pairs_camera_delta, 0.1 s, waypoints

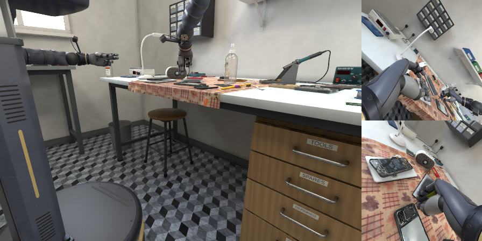R 8 -253 971, 2 90 43, 0 -43 90, 2, tips 16 38 124, 24 56 126, 6 54 124, -10 43 56, -22 42 51. L -383 -368 1047, 97 7 -23, -24 29 -93, 35, tips 15 -22 124, 24 -72 125, 6 -72 125, -10 -40 66, -22 -39 59. Base. Camera 856, 0 -96 -29

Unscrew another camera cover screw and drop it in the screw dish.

R: position x=+3 y=+10 z=+2 rotation rx=-0.7 ry=-22.1 rz=-6.5 grip=-2 thumb thumb_x=+0 thumb_y=+12 thumb_z=-4 index index_x=-3 index_y=-11 index_z=-5 middle middle_x=+0 middle_y=-2 middle_z=-1 ring ring_x=+0 ring_y=-1 ring_z=+0 little little_x=+1 little_y=+0 little_z=+0 | L: position x=+1 y=+1 z=+1 rotation rx=-0.1 ry=+0.0 rz=+0.1 grip=-1 thumb thumb_x=+0 thumb_y=-1 thumb_z=+0 index index_x=+0 index_y=+0 index_z=+0 middle middle_x=+0 middle_y=+0 middle_z=+0 ring ring_x=+0 ring_y=+0 ring_z=+0 little little_x=+0 little_y=+0 little_z=-1 | base forward=+0 left=+0 turn_left=+0.1
